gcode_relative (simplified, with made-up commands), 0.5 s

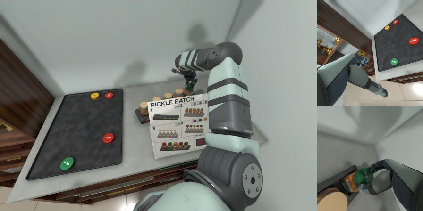R 474 -602 124, -1 0 -100, 7 -100 0, 48, tips 19 9 105, 19 70 105, 4 69 105, -9 37 47. L 380 227 321, 0 0 -100, -100 0 0, 81, tips 13 10 103, 18 -89 104, 3 -89 105, -11 -90 102. Base. Head -39 49. Camera 116 -51 640, 51 -41 -75, -63 -78 0

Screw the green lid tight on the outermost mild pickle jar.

T1 G91 G1 X0.5 Y-0.8 Z-9.0 A0.0 B0.0 C0.0 S33.0
T1 M100 (thumb) -2.5 0.0 0.0
T2 G91 G1 X0.1 Y-0.3 Z0.0
